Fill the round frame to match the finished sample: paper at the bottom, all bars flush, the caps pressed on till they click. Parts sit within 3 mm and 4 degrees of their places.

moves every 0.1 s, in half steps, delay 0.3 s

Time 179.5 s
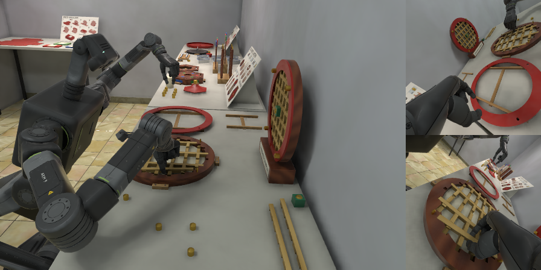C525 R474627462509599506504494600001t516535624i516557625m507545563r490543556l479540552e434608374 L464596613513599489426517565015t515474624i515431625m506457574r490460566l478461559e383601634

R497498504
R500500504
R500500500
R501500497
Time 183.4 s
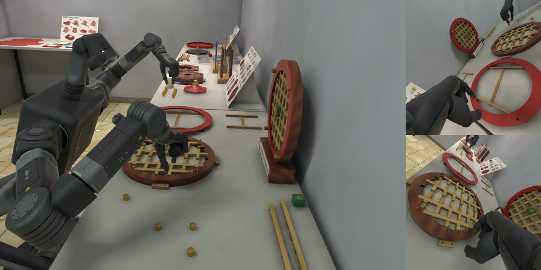C525 R485611436510599503553492585018t515523624i515569625m506543574r490541566l479539559e419601366 L464596613513599489426517565015t515474624i515431625m506457574r490460566l478461559e383601634

R543494379503570501500
R543494379501568502500
R544496380501568502500e489494496
R546496380501568502500e500492500
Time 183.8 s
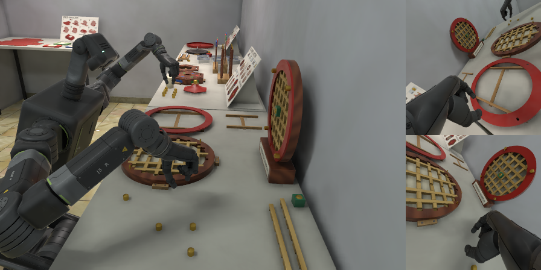C525 R492611416509600501582492557017t515524624i515569625m506543574r490541566l479539559e411600363 L464596613513599489426517565015t515474624i515431625m506457574r490460566l478461559e383601634

R545494382503566501500
R537494399502558499500
R528498421500546500500
R518498451498530501500
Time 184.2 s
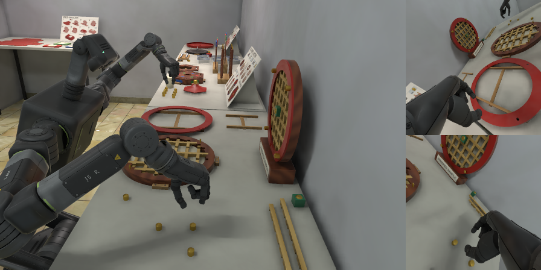C525 R502610393508600499599493515017t515524624i515569625m506543574r490541566l479539559e410599362 L464596613513599489426517565015t515474624i515431625m506457574r490460566l478461559e383601634

R510496475498516501500
R503498492
hold
hold
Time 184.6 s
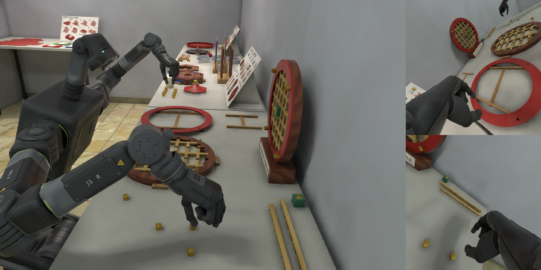C525 R507610378507600498599493487017t515524624i515569625m506543574r490541566l479539559e413599363 L464596613513599489426517565015t515474624i515431625m506457574r490460566l478461559e383601634

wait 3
R498498501
hold
hold
B499498503
B497490514
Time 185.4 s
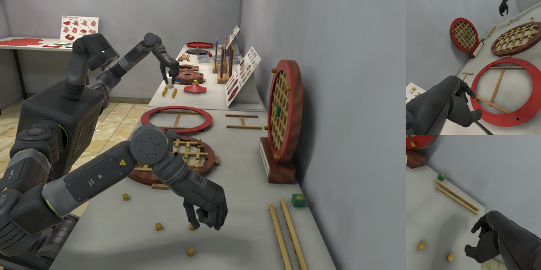C525 R507610378507600498599493486017t515524624i515569625m506543574r490541566l479539559e413599363 L464596613513599489426517565015t515474624i515431625m506457574r490460566l478461559e383601634

B495479529
B492467544
B490458557
B489451567
B489446574
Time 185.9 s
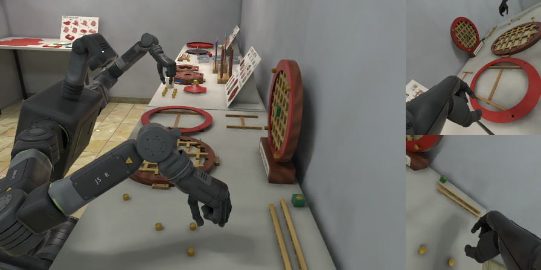C525 R512610382507600498599493492017t515524624i515569625m506543574r490541566l479539559e420599360 L456596614513599489423517561015t515474624i515431625m506457574r490460566l478461559e371601628

B488444576
B488445575
B488447572
B490453565
